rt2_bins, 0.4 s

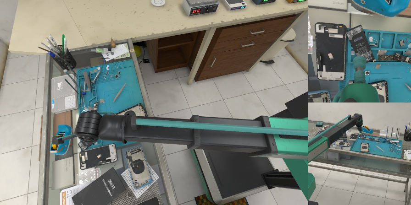R 870 -273 65, 33 -11 -94, 28 -94 21, 40. Camera 669 -93 650, -12 -41 -90, -97 26 1

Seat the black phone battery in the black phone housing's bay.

0 138 122 106 141 170 129 0
